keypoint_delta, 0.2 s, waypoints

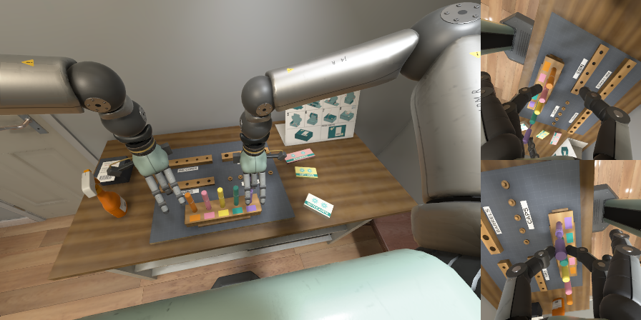R 37 495 315, 0 100 -4, 12 -4 -99, 13, tips 0 -17 144, 23 82 144, 0 14 146, -23 78 145. L -228 449 282, 2 100 -1, -50 2 86, 59, tips 0 39 145, 23 -103 129, 0 -38 146, -23 -102 129. Base. Camera 712, 0 78 63, 100 0 0

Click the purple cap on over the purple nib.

R500500500502499487499500513t500513495i500500500m500480491r500501500 L451491493495500504501501497t500500500m500500500r500500500 B500500500
